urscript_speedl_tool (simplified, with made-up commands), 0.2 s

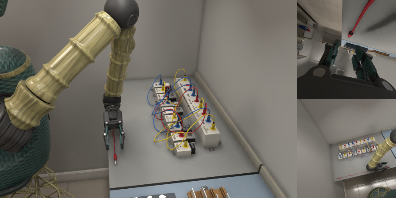R -136 746 903, 13 39 -91, 99 0 14, 47. Base. Camera 810, 0 51 86, 100 -1 0

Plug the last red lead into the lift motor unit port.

speedl(in_tool([0.059, -0.006, 0.043, 0.00, 0.00, 0.00]), a=5)
rq_move(210)
set_base([0.000, 0.000, 0.00])
